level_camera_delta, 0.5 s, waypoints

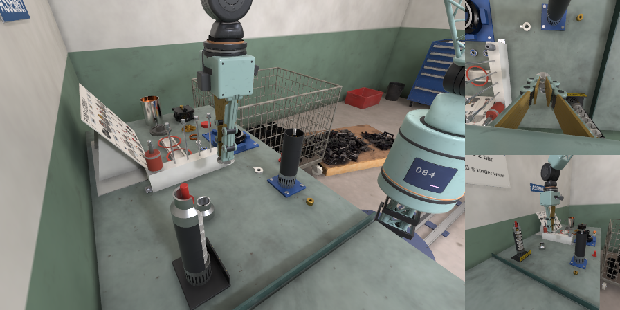R -22 314 500, -3 100 -1, 42 0 -91, 16. Base. Camera 508, 0 55 83, 100 1 0

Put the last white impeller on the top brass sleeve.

R659435563501481498493 B500500500
